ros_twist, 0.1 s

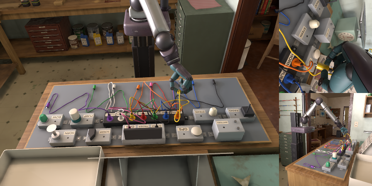R 653 161 1072, 50 -27 -82, 29 95 -13, 3, tips 18 34 106, 19 58 108, 7 45 62, -10 43 55, -22 42 51. Base. Camera 1318 31 1708, -73 -5 -68, 0 100 -6

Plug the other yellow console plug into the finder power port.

twist: {linear: {x: 0.152, y: -0.205, z: -0.016}, angular: {x: 0.14, y: -0.44, z: 0.40}}
gripper: {position: 0.000}
thumb: {thumb_x: 0.000, thumb_y: 0.021, thumb_z: -0.011}
index: {index_x: 0.002, index_y: -0.010, index_z: -0.010}
middle: {middle_x: 0.000, middle_y: 0.000, middle_z: 0.000}
ring: {ring_x: 0.000, ring_y: 0.000, ring_z: 0.000}
little: {little_x: 0.000, little_y: 0.000, little_z: 0.000}
cmd_vel: {linear: {x: 0.000, y: 0.000}, angular: {z: 0.00}}
